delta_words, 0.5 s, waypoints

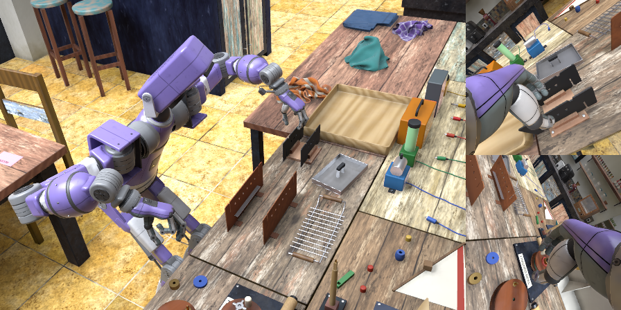R -246 910 866, 16 95 -28, 98 -11 17, 42, tips 15 18 125, 24 75 126, 6 75 125, -10 40 66. L 167 1018 1554, -1 100 0, -86 0 51, 42, tips 15 -18 124, 24 -75 125, 6 -76 126, -10 -40 66. Base. Camera 1153, -5 60 80, 100 8 0

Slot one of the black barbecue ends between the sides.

R right 0 open 1t500499500i501500499m500500500r500500500 L right 1 down 4 tipaway 0 close 1t500500500i500500500m500500500r500500500 B500500500
